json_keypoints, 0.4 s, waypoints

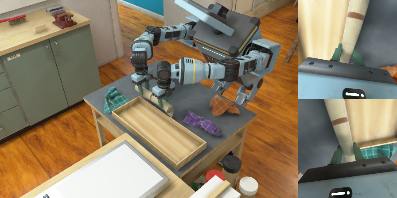R 648 -83 936, -1 7 -100, 100 0 -1, 34. L 647 68 937, 0 -6 -100, -100 1 0, 32. Base. Camera 1425 945 1890, -48 -62 -62, -76 65 -6
{"right": {"points": [649.2, -91.7, 1055.9, 621.3, -83.5, 936.5, 674.8, -83.5, 936.0]}, "left": {"points": [647.5, 75.4, 1056.7, 621.4, 68.1, 937.0, 673.0, 67.7, 936.9]}, "base": [0.0, 0.0, 0.000]}

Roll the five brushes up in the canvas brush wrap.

{"right": {"points": [635.3, -90.5, 1048.1, 609.9, -81.7, 928.6, 659.0, -81.7, 928.3]}, "left": {"points": [635.4, 74.6, 1048.7, 610.6, 66.8, 929.2, 657.7, 66.4, 928.8]}, "base": [0.1, -0.5, 0.000]}
